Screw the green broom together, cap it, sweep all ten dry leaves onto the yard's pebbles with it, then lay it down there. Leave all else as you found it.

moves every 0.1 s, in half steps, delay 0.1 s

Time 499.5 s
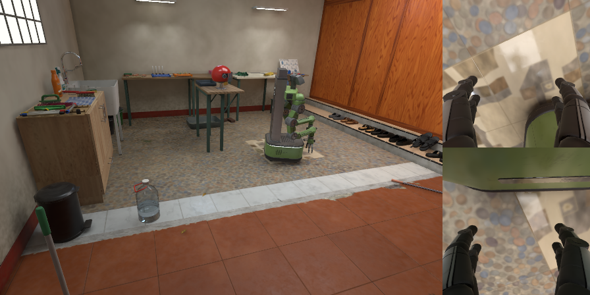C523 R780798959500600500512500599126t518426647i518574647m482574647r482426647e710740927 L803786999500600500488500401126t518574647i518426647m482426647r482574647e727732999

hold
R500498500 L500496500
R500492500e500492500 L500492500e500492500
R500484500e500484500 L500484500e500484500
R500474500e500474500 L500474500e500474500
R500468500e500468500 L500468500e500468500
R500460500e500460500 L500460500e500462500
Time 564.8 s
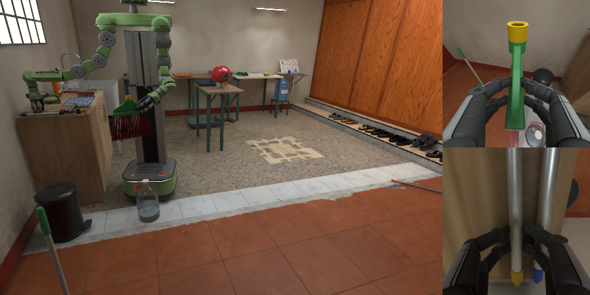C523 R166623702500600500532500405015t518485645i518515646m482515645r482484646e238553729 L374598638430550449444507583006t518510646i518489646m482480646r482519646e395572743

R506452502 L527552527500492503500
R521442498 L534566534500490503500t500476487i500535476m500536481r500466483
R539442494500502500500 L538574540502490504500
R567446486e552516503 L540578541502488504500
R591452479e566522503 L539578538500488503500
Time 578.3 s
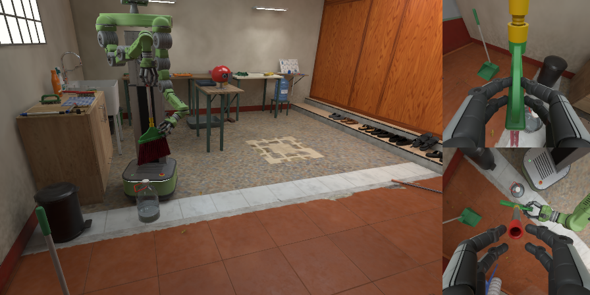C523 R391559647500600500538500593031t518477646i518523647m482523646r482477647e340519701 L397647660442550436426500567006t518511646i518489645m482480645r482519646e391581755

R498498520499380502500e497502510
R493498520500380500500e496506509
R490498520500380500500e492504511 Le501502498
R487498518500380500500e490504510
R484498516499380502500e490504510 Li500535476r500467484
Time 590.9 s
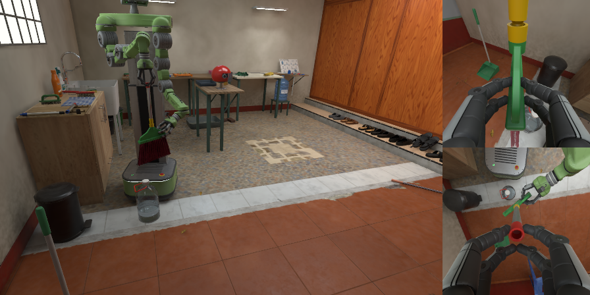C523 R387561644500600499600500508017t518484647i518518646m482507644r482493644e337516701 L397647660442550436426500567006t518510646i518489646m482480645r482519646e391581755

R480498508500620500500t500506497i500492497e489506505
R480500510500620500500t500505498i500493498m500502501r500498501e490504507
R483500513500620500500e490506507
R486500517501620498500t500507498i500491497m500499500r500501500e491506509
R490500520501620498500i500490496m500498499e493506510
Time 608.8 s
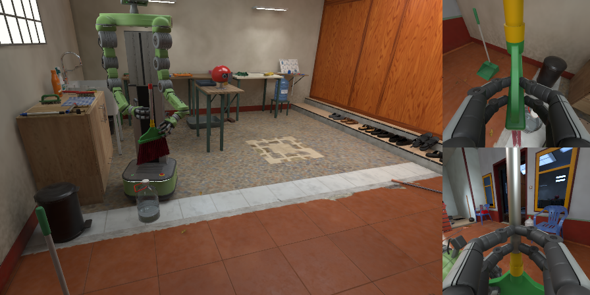C523 R385610650584499445445501416000t518493643i518505642m482511645r482487645e296579744 L397647660442550436426499567006t518509645i518488646m482480646r482519646e391580755

Rt500485503i500517504m500511501r500491501
Ri500519505m500513502r500489502
Ri500516503r500489502
Ri500506501m500505501r500495501
Ri500501500m500501500r500499500
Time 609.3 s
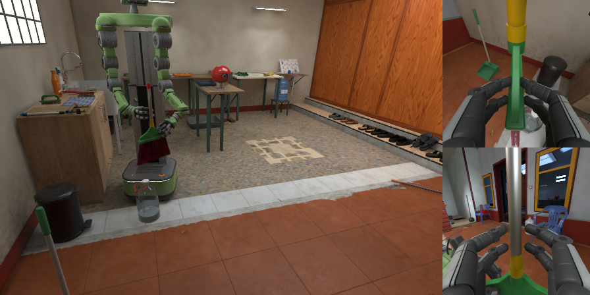C523 R385610650584499445445501416030t518478646i518524646m482523647r482477646e296579744 L397647660442550436426500567006t518510646i518488646m482480646r482519646e391580755

R499498502
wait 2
R502498501500500503500
R504498498501500506500t500502500i500498500m500497500r500502500
R504498498t500504500i500496500m500495500r500505500
Ri500496500
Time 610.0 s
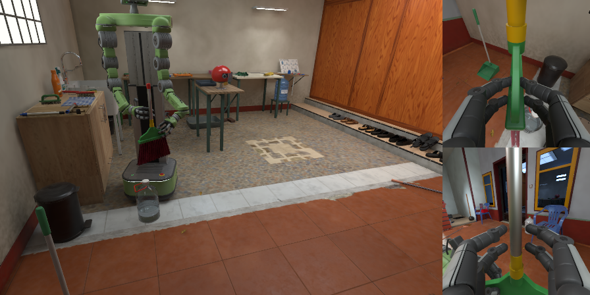C523 R386610650584501445445501416029t518478646i518523646m482523647r482477646e296578744 L397647660442550436426500567006t518510646i518488646m482480646r482519646e391580755

Rt500504500i500496500m500495500r500505500
Rt500504500i500496500m500495500r500505500
Rt500504500i500496500m500495500r500505500
Rt500499500i500495500m500500499r500499500
Rt500505498i500492497m500491496r500509497
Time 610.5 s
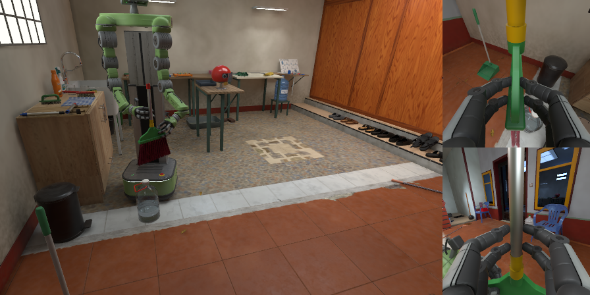C523 R386610649584501445445500416019t518483647i518518647m482517647r482482647e296578744 L397647660442550436426500567006t518510646i518488646m482480646r482519646e391580755

Rt500516493i500479490m500477489r500523489
Rt500526487i500468482m500466481r500536480
R499498502500502500500t501527486i500466480m500464480r500538478
R499496502500508500500r500537479
R499496504500514500500t500525487r500536479
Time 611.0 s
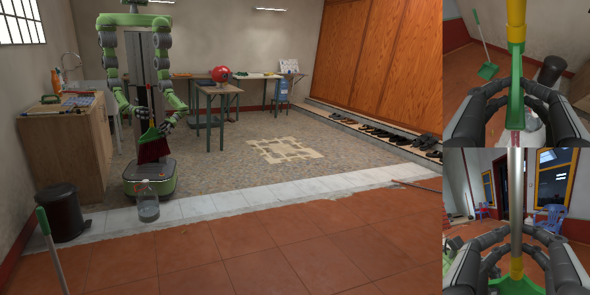C523 R386610649583501444444500417015t518485646i518516646m482515646r482484646e296578744 L397647660442550436426500567006t518510646i518488646m482480646r482519646e391580755

R499496504500518500500
R500498503500520500500
R500498503498520499500e493522513 Le500498500
R502498504500516500500
Ri500464479m500463478r500535480 Li500537474m500535482r500467485
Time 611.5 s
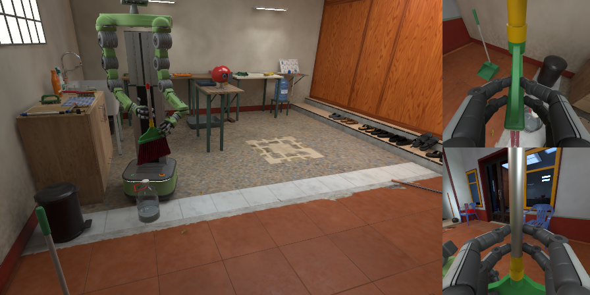C523 R386610650573501432432501427015t518486645i518516646m482516646r482485645e294581747 L397647660442551436426500567006t518510646i518488646m482480646r482519646e391580755

hold
Rt500523488r500533481
hold
R497498500500502500500
Re500498500 Le497508505
hold
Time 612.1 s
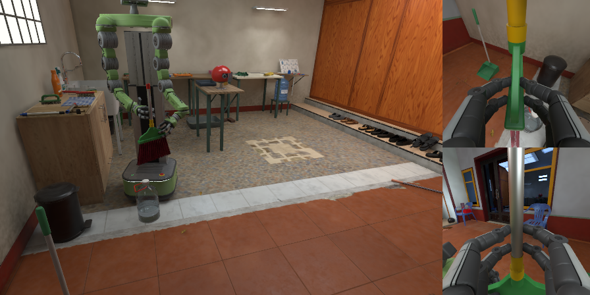C523 R387610650572502430430501428015t518486645i518517646m482516646r482485645e294582748 L397647660442550436426500568006t518510646i518488646m482480646r482519646e391580755

hold
hold
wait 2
R496496499
Rt500523489i500463477m500462477r500533482
hold
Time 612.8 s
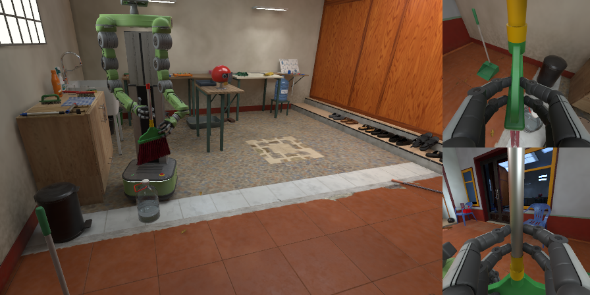C523 R386610650572502430430501428015t518486645i518517646m482516646r482485645e294582748 L397646660442550436426500568006t518510646i518488646m482480646r482519646e391581755

hold
R496496499498496499500
R497496498498490499500
R495496497498482499500
R495496497500478500500
R496498499500478500500
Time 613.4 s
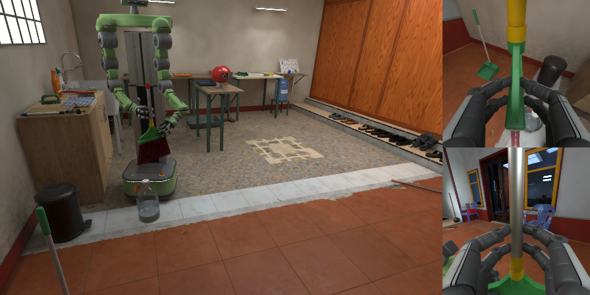C523 R386610649576501435435501424015t518486645i518516646m482516646r482485645e295581747 L397646660442550436426500567006t518510646i518488646m482480646r482519646e391581755

R497498500500484500500
hold
Ri500465479m500464479r500535481
hold
R497498500500498500500
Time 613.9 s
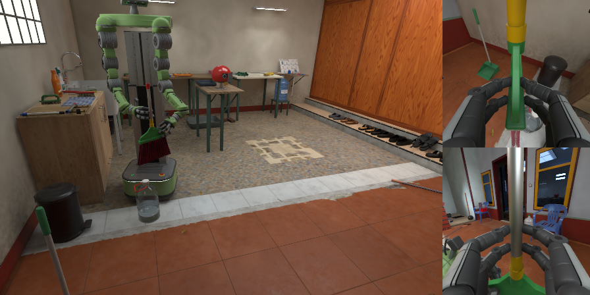C523 R386610649583501444444501417015t518485646i518516646m482515646r482484646e296579744 L397646660442550436426500567006t518510646i518488646m482480646r482519646e391581755

hold
R499498502500500500500
hold
hold
hold
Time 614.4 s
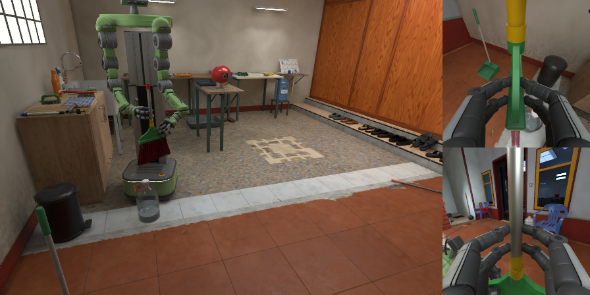C523 R386610649583501445445501417015t518485646i518515646m482515646r482484646e296579744 L397646660442550436426500567006t518510646i518488646m482480646r482519646e391581755

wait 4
Lt500487494i500521489m500519493r500482494
Lt500499500i500501500m500501500r500499500
Lt500501500i500499500m500499500r500501500
Lt500501500i500499500m500499500r500501500
Lt500501499i500499499m500499499r500501499
Lt500502499i500498499m500498499r500502499
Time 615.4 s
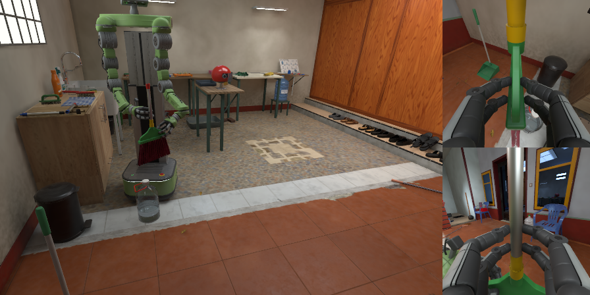C523 R386610649583501445445501417015t518485646i518516646m482515646r482484646e296579744 L397646660442550436426500567011t518512647i518486646m482478646r482522647e391581755

Lt500511500i500491500m500493501r500507500
Lm500493501
Lm500496501r500503501
Lm500501500r500499500
L501496506t500507500i500493500m500495500r500504500
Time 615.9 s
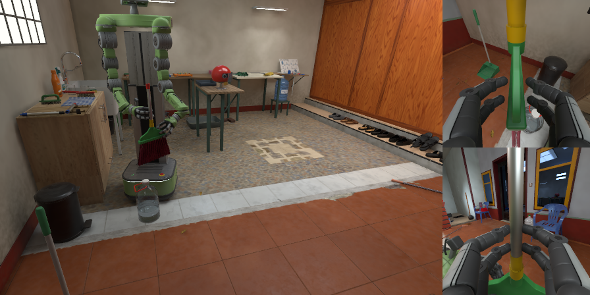C523 R386610649583501445445501417015t518485646i518516646m482515646r482484646e296579744 L397646660442550436426500567030t518523646i518477646m482472646r482528647e391581755

L509492511i500493500m500496500r500504500
L518484520m500498500r500502500
L527474531m500501500
L530462534499502502500
R500498503500498500500 L526452529495504507500
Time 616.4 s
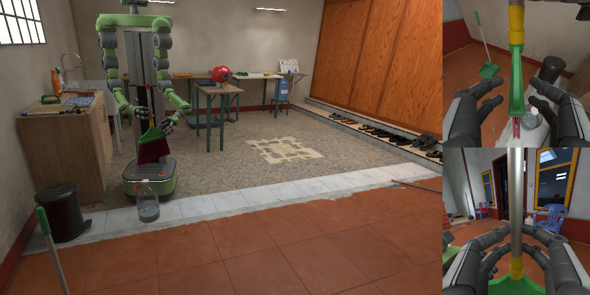C523 R386610649583501445445501417015t518485646i518516646m482515646r482484646e296579744 L401643665442550436426500567044t518530646i518470646m482469646r482530647e389581756

R499502502500494500500 L518440513489510512500
R497506500500490500500r500536479 L507428493484516518500
R498510499497486500500 L501420478482520522500
R498512499497480500500 L496416475483522524500
R497516500500478500500 L494414474481522526500
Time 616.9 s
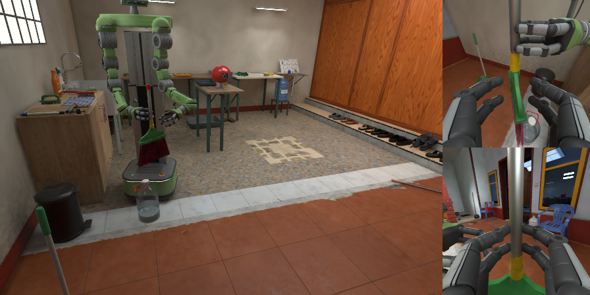C523 R386612649588501452452500412015t518485646i518515646m482515646r482484646e297579742 L404625665429534438434498575044t518530646i518470646m482470646r482530647e393580753

R497518500500478500500 L494414474479520526500
R497516500500478500500 L493416475480520525500
R498514499497476500500 L491416474480520525500
R498516499497476500500 L486420475484518523500
R498514499500478500500 L477430476488514516500
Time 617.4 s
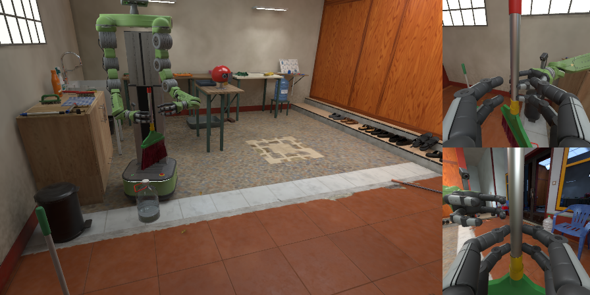C523 R386616649596501471471499404015t518485646i518516646m482515646r482484646e300578731 L402603658414507449449499586044t518530646i518470646m482470646r482530647e403578743

R498518499500480500500 L467442477493508510500
R497522500499482502500 L461458479
R497524500497486500500 L457474481
R497530500500490500500 L456486483
R499530502 L462494485
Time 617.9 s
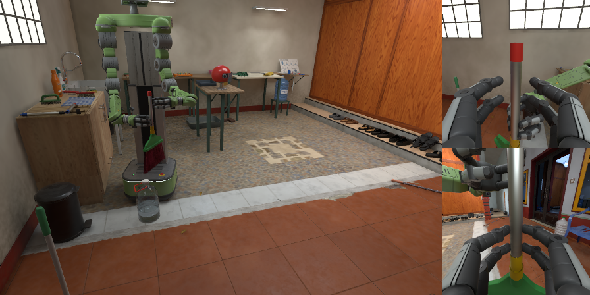C523 R386622649599500486486498401015t518485646i518516646m482515646r482484646e304575717 L393592652412500453453500588044t518530646i518470646m482470646r482530647e402576741

R499524502 L474498489
R499514502 L486500495
L493500500
hold
hold
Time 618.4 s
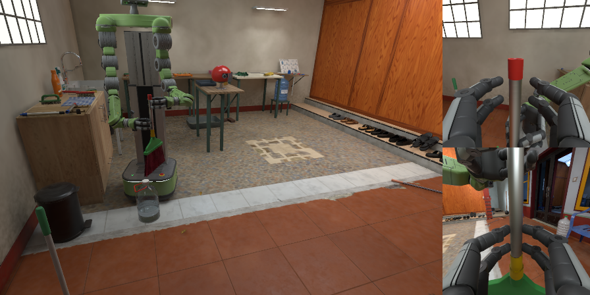C523 R386627649599501487487499401015t518485646i518516646m482515646r482484646e306571708 L389591649412500453453500588044t518530646i518470646m482470646r482530647e401577741

hold
L500498500t500495500i500504500m500505500r500495500
L500496497498500499500
Lt500495500i500504500m500505500r500495500
Lt500495500i500504500m500505500r500495500
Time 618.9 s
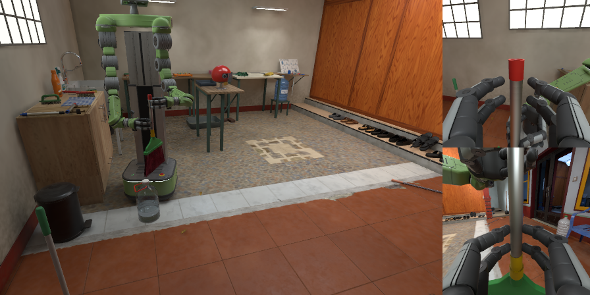C523 R386627649599501487487499401015t518485646i518516646m482515646r482484646e306571709 L389591649412500453453500588036t518525646i518473646m482474646r482526646e401577741

Lt500495500i500504500m500505500r500495500
Lt500495500i500504500m500505500r500495500
Lt500495500i500504500m500505500r500495500
Lt500495500i500504500m500505500r500495500
Lt500495500i500504500m500505500r500495500
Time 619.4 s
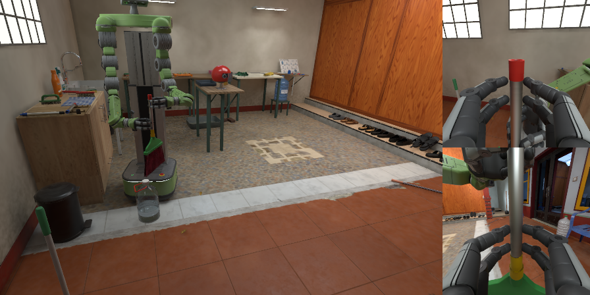C523 R386627649599501487487499401015t518485646i518516646m482515646r482484646e306571709 L389591649412500453453501588023t518518646i518479646m482481646r482519646e401577741

Lt500495500i500504500m500505500r500495500
Lt500501500i500504500m500500499r500499500
Lt500495498i500507498m500508497r500493497
Lt500484493i500520491m500523490r500478490
Lt500475487i500532483m500534482r500466481
Lt500474486i500535481m500537479r500464479
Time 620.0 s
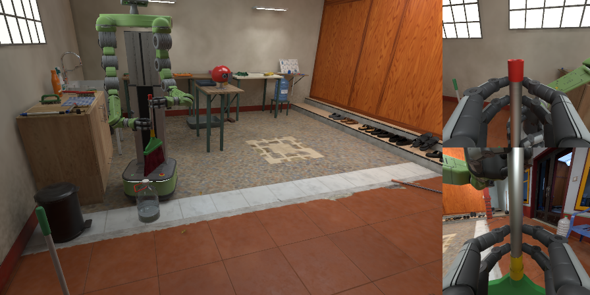C523 R386627649599501487487499401015t518485646i518515646m482515646r482484646e306571709 L389591649412500453453501588015t518514646i518483646m482484646r482515646e401577741

Rm500465480 Li500534481
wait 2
B498503495
B492513481
B485526462
B480535450
